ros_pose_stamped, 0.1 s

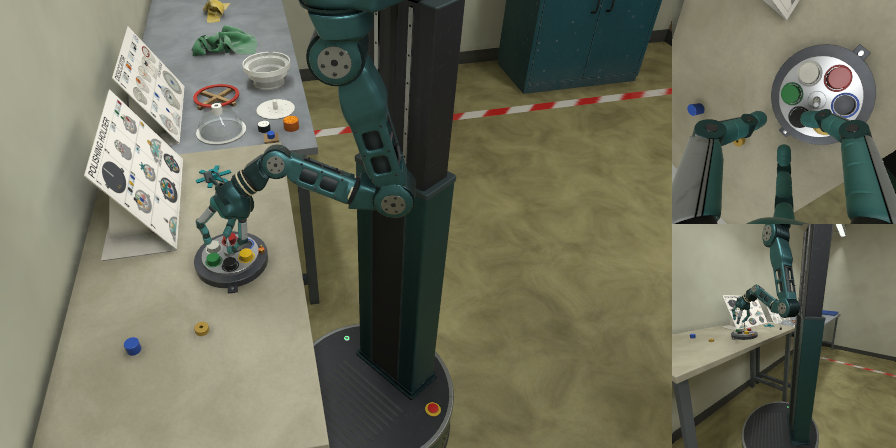R 301 -184 118, 30 -20 -93, -85 39 -36, 47, tips 0 -32 152, 27 16 152, -27 16 152. Base. Camera 761 757 1018, -50 -57 -65, -73 68 -4
pose: {position: {x: 0.3012, y: -0.1836, z: 0.1182}, orientation: {x: -0.526, y: 0.830, z: -0.168, w: 0.076}}
gripper: {position: 0.0467}
thumb: {thumb_x: 0.0000, thumb_y: -0.0321, thumb_z: 0.1524}
index: {index_x: 0.0274, index_y: 0.0158, index_z: 0.1524}
middle: {middle_x: -0.0271, middle_y: 0.0156, middle_z: 0.1522}
base: {forward: 0.0000, left: 0.0000, turn_left: 0.000}

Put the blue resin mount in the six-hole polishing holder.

pose: {position: {x: 0.3541, y: -0.1773, z: 0.1162}, orientation: {x: -0.555, y: 0.810, z: -0.172, w: 0.076}}
gripper: {position: 0.0469}
thumb: {thumb_x: 0.0000, thumb_y: -0.0322, thumb_z: 0.1524}
index: {index_x: 0.0270, index_y: 0.0159, index_z: 0.1523}
middle: {middle_x: -0.0267, middle_y: 0.0157, middle_z: 0.1523}
base: {forward: 0.0001, left: 0.0000, turn_left: 0.000}
